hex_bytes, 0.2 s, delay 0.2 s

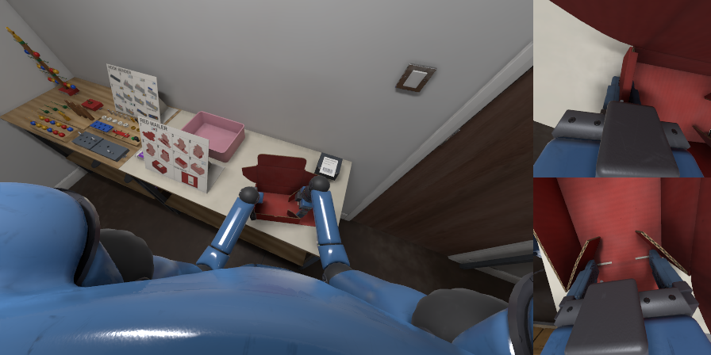R 154 811 350, -22 98 2, 13 0 99, 92. L -58 822 405, 5 91 42, 99 0 -12, 13. Base. Camera 848, 0 84 54, 100 0 0

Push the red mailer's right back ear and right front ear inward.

8AD7FA8278077B47FF04B800800800800800800FFF800800800
